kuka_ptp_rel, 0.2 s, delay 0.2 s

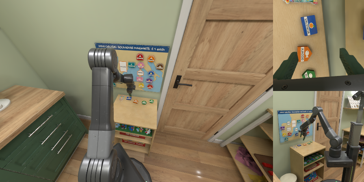R joints 42 49 78 -5 33 -75, 478 -480 132, 23 -27 -93, 55 -75 36, 80. Torso joints 451. Base. Head -40 40. Camera -103 -57 742, 59 -49 -64, -64 -77 0

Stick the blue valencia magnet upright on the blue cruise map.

PTP_REL {A1 -0.89, A2 5.44, A3 -6.91, A4 1.18, A5 8.77, A6 -1.25}
